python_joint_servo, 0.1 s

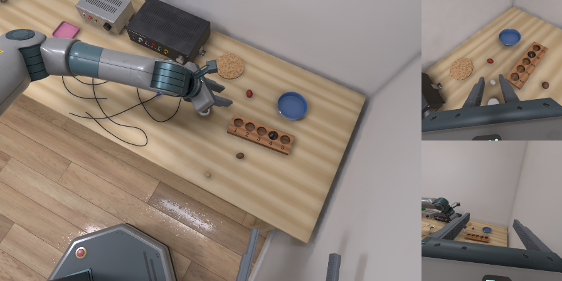R joints 23 8 -15 125 -127 61 -16, 615 23 343, 56 82 -8, 83 -56 -2, 128. L joints 24 59 -35 107 -143 65 45, 643 464 71, 57 8 -82, 13 -99 0, 42. Torso joints 762. Camera 486 75 883, 9 31 -95, 96 -30 -1
right.servo_j([0.393, 0.146, -0.270, 2.177, -2.225, 1.068, -0.287])
right.gripper.move(0.128)
left.servo_j([0.421, 1.027, -0.609, 1.863, -2.496, 1.140, 0.781])
left.gripper.move(0.042)
torso.move(0.762)

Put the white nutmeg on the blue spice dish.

right.servo_j([0.394, 0.146, -0.270, 2.176, -2.224, 1.068, -0.287])
left.servo_j([0.418, 1.006, -0.613, 1.836, -2.518, 1.132, 0.789])
